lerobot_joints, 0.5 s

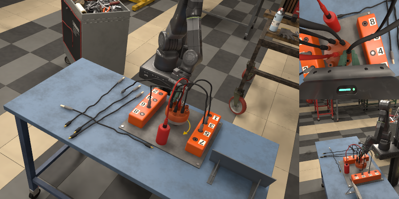R joints -45 29 115 -48 29 97, 452 214 148, 43 -8 -90, -19 -98 0, 14. Torso joints 500. Base. Camera 1569 529 1028, -73 -29 -62, -46 88 14
{"j1.pos": -44.6, "j2.pos": 28.7, "j3.pos": 115.3, "j4.pos": -48.1, "j5.pos": 28.9, "j6.pos": 96.6, "grip.pos": 13, "t1.pos": 499.8, "forward.pos": 0.0, "left.pos": 0.0, "turn_left.pos": 0.0}

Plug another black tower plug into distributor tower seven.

{"j1.pos": -44.2, "j2.pos": 30.2, "j3.pos": 115.8, "j4.pos": -49.8, "j5.pos": 27.6, "j6.pos": 98.4, "grip.pos": 0, "t1.pos": 499.0, "forward.pos": 0.0, "left.pos": -0.1, "turn_left.pos": 0.0}
